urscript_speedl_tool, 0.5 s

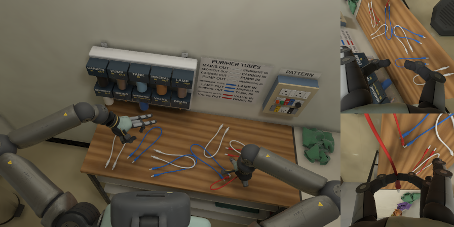R 349 1152 440, 16 97 17, -18 -14 97, 0, tips 0 -10 128, 23 82 144, 0 7 131, -23 77 146. L -125 1018 573, 60 80 5, -68 54 -50, 28, tips 0 24 129, 23 -100 132, 0 -22 131, -23 -100 132. Base. Camera 1329, 1 83 56, 100 -2 0

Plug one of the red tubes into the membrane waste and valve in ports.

speedl(in_tool([0.046, 0.121, -0.193, -0.16, 0.17, -0.45]), a=5) # right
rq_move(255) # right
set_thumb([0.000, -0.020, 0.018]) # right
set_index([0.000, -0.014, 0.005]) # right
set_middle([0.000, 0.026, 0.034]) # right
set_ring([0.000, -0.006, 0.001]) # right
speedl(in_tool([0.044, -0.058, 0.188, 0.25, 0.52, -0.44]), a=5) # left
rq_move(198) # left
set_thumb([0.000, 0.000, 0.000]) # left
set_index([0.000, 0.000, 0.000]) # left
set_middle([0.000, 0.000, 0.000]) # left
set_ring([0.000, 0.000, 0.000]) # left
set_base([0.000, 0.000, 0.000])
